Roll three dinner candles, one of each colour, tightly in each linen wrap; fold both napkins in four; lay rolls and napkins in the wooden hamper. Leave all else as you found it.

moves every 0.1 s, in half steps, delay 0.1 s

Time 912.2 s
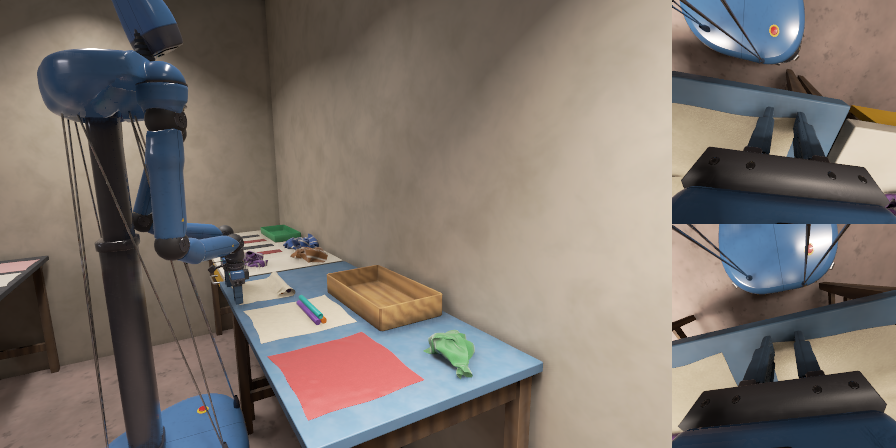C510 R398635595500600500461500592030e373559521 L373635648499600500458500591030e305553614

hold
hold
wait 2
R500502500 L500502500
R500506500 L500504500
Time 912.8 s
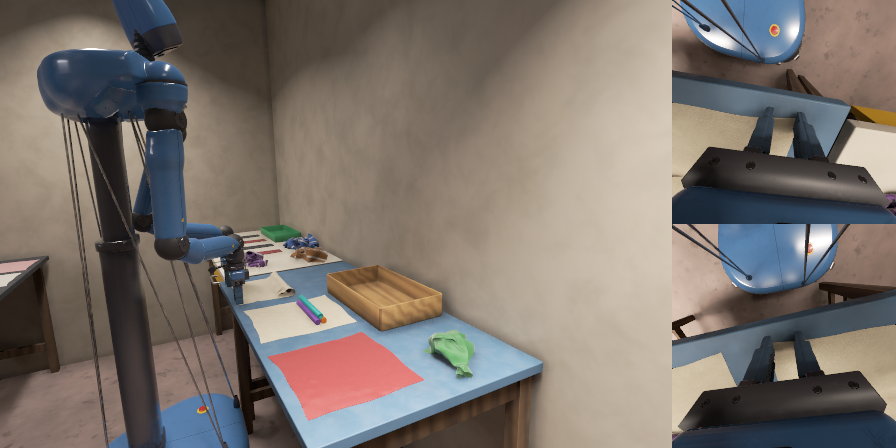C510 R398635595500600500461500592030e373559521 L373635648499600500458500591030e305553614

R500508500 L500504500
R500510498500500502495 L500504500500500500495
R498510500 L501504498
R497508503500500500494 L503504495498500500494
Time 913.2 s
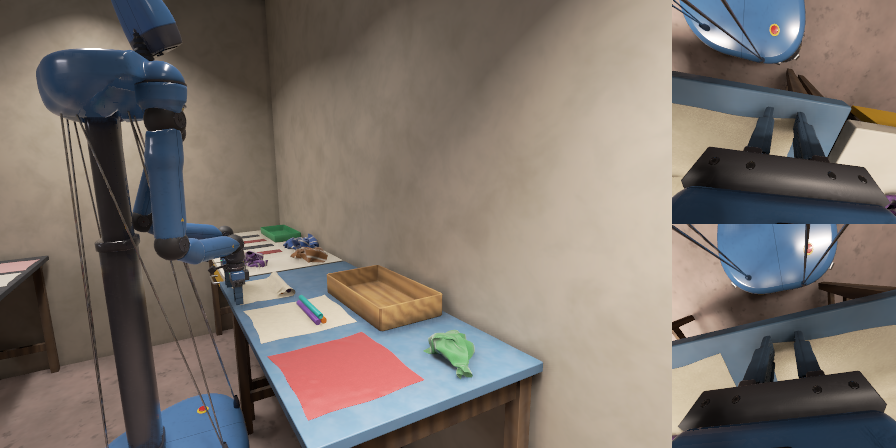C510 R398636595500600500461500592030e373559521 L373636648500600500458500591029e305553614

R497508505 L503504495498500500494
R497508505 L503504495
R497508505500500502494 L501504496500500500495
R497506507 L501504496
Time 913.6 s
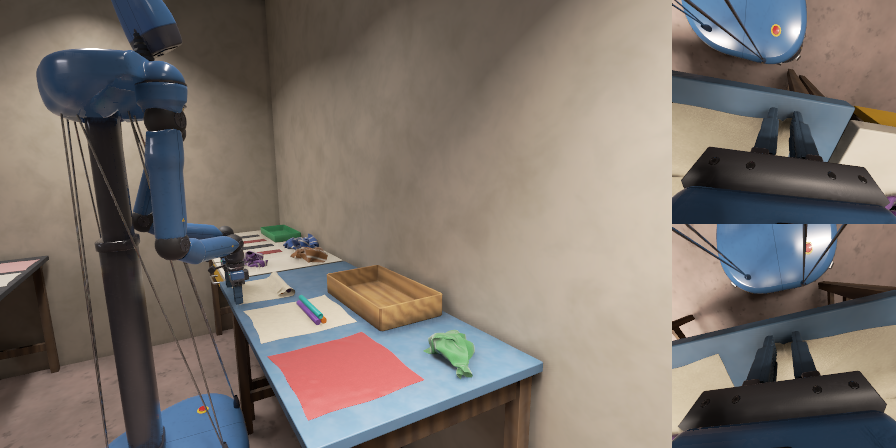C510 R397636596500600500461500592019e373559522 L374636647500600500458500591015e305553615

R497506505500500502494 L503504493500500500495
R497506507 L503504493
R497506505500500500496 L503504495499500502497
R496506507 L503504495
